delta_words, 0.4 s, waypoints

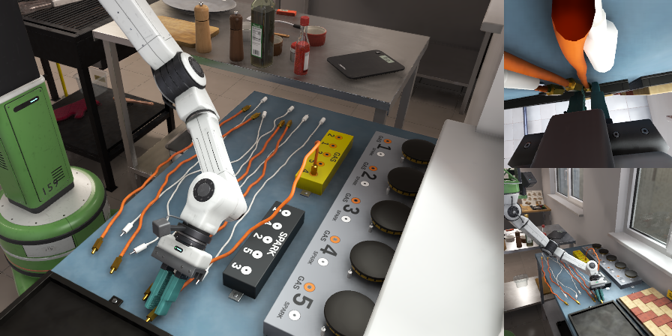R -167 702 499, -43 61 -66, 84 0 -54, 14. Base. Camera 721, 0 61 79, 100 -1 0

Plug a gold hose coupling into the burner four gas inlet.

R up 7 tipaway 0 close 13 B500500500
